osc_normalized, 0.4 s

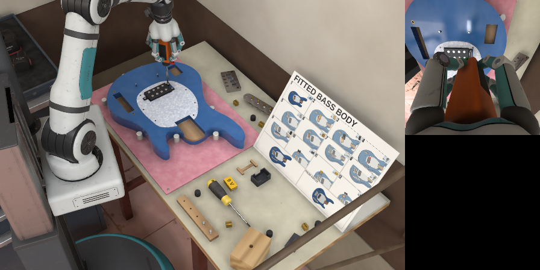R 439 401 187, 1 1 -100, 80 -60 0, 36, tips 0 -31 145, 26 -7 145, 10 21 144, -14 20 145, -25 -8 145. Base. Camera 107 -1004 1354, 21 64 -74, 94 -33 -2

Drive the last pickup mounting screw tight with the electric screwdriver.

[0.000, 0.000, 0.000, 0.000, 0.000, 0.000, 0.73, 0.000, 0.000, 0.000, 0.000, 0.000, 0.000, 0.000, 0.000, 0.000, -0.007, -0.001, 0.000, 0.001, -0.009, -0.001, 0.000, 0.000, 0.000]
